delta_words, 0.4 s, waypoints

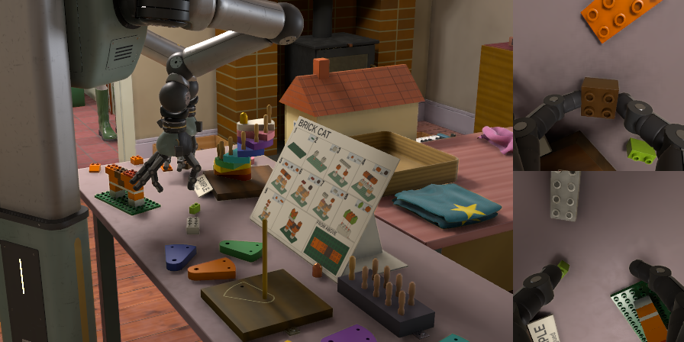R -216 655 1817, -4 100 -2, -95 -5 -30, 63, tips 0 -44 145, 23 101 131, 0 36 147, -23 103 129. L -223 722 2217, -3 100 -8, 39 8 92, 25, tips 0 23 144, 23 -88 140, 0 -20 146, -23 -87 141. Base. Camera 757, 0 32 95, 100 1 0

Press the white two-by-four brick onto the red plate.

R right 40 down 32 near 37 cw 9 tipleft 1 close 14t500506500i500502498m500499500r500500499 L left 32 up 50 near 37 cw 6 close 14t500475489i500505502m500535481r500503501 B500500500
